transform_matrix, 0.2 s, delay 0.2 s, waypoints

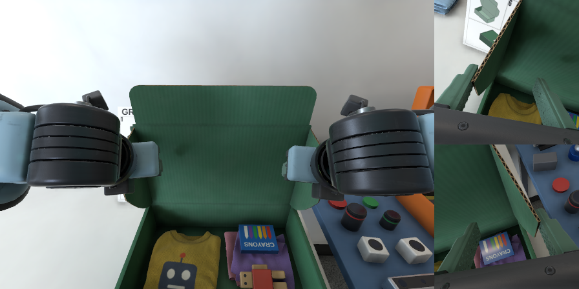R 531 -170 1038, 72 -11 -69, -17 -99 -1, 70. L 539 153 1041, 72 10 -68, 14 -99 1, 70. Base. Head 0 31. Camera 217 0 1293, 85 0 -52, 0 -100 0
right matrix: 0.676 -0.168 0.718 0.531 -0.123 -0.986 -0.114 -0.170 0.727 -0.012 -0.687 1.038; gripper: 0.070
left matrix: 0.674 0.143 0.725 0.539 0.104 -0.990 0.099 0.153 0.731 0.008 -0.682 1.041; gripper: 0.070
base: 0.000 0.000 0.000
head: 0.001 0.549

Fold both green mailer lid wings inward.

right matrix: 0.677 -0.163 0.718 0.516 -0.120 -0.987 -0.110 -0.175 0.726 -0.011 -0.688 1.053
left matrix: 0.672 0.170 0.721 0.524 0.122 -0.985 0.119 0.158 0.730 0.008 -0.683 1.056
head: 0.001 0.565
